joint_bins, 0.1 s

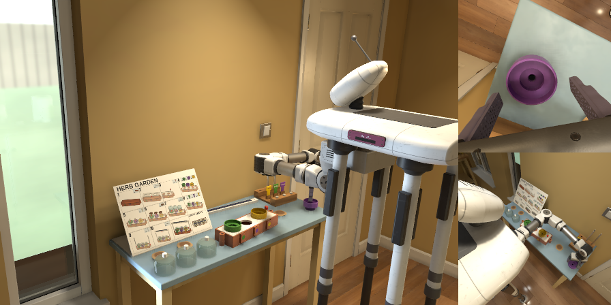R joints -11 87 94 107 94 88 46, 596 -324 79, 0 1 -100, -62 79 0, 93. Torso joints 682. Base. Camera -710 1349 900, 74 -62 -28, -64 -77 3

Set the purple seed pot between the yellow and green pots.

128 128 128 128 128 128 128 216 128 128 128 128
